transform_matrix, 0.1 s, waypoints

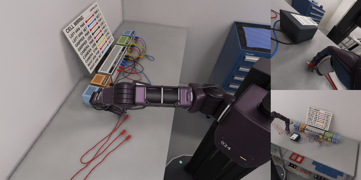R 224 -535 21, -13 -14 -98, -73 68 0, 7, tips 12 27 105, 20 47 106, 6 47 105, -8 34 52, -18 33 47. Base. Camera 548 -50 831, -46 -50 -73, -74 68 0
matrix: -0.667 -0.734 -0.127 0.224 -0.721 0.679 -0.139 -0.535 0.188 -0.001 -0.982 0.021; gripper: 0.007; thumb: 0.012 0.027 0.105; index: 0.020 0.047 0.106; middle: 0.006 0.047 0.105; ring: -0.008 0.034 0.052; little: -0.018 0.033 0.047
base: 0.000 0.000 0.000

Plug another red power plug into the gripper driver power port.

matrix: -0.521 -0.848 -0.097 0.210 -0.834 0.530 -0.155 -0.550 0.183 0.000 -0.983 0.068; gripper: 0.000; thumb: 0.014 0.042 0.100; index: 0.018 0.040 0.103; middle: 0.005 0.042 0.103; ring: -0.008 0.034 0.050; little: -0.018 0.034 0.045
